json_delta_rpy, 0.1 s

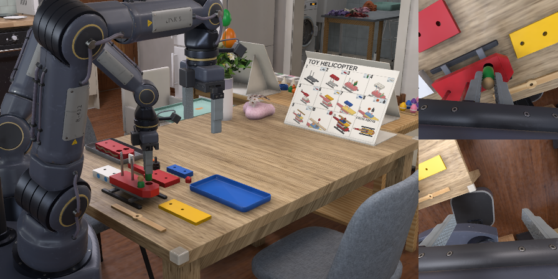R 385 -203 357, 0 0 -100, 0 -100 0, 110. L 430 200 99, 0 0 -100, -24 -97 0, 19. Base. Camera -161 -1186 693, 47 82 -32, 87 -50 0

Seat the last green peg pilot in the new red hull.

{"left": {"position": {"x": 0.5, "y": 0.5, "z": -4.8}, "grip": 0.09}}
